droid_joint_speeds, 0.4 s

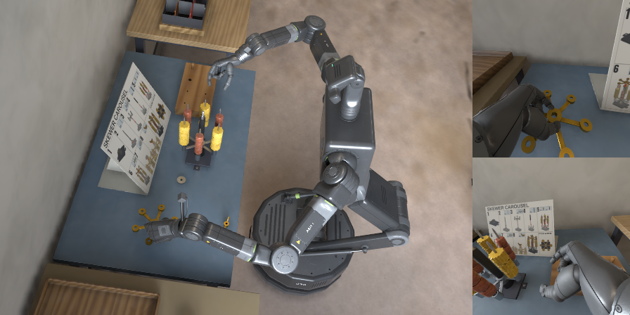R joints 91 74 -76 117 78 -43 73, 528 -215 192, 12 68 -72, 99 -17 0, 31, tips 14 15 124, 15 78 126, 7 44 74, -10 40 66, -22 39 59. L joints 54 52 -31 79 62 -53 46, 661 372 60, 24 -52 -82, -91 -42 0, 14, tips 15 -26 124, 15 -66 126, 6 -44 66, -10 -41 59, -22 -41 54. Torso joints 185. Base. Camera 463 1163 1626, -3 -58 -81, -99 -11 11

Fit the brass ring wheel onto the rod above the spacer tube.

[0.00, 0.00, 0.00, 0.00, 0.00, 0.00, 0.00, 0.67, 0.000, 0.000, 0.000, 0.000, 0.000, 0.000, 0.000, 0.000, 0.000, 0.000, 0.000, 0.000, 0.000, 0.000, 0.000, 0.27, -0.03, 0.00, 0.51, -0.22, -0.53, 0.56, 1.00, 0.002, -0.021, -0.008, 0.003, 0.020, -0.010, 0.000, -0.003, -0.005, -0.002, -0.002, -0.002, -0.001, -0.003, -0.007, 0.000, 0.000, 0.000, 0.000]
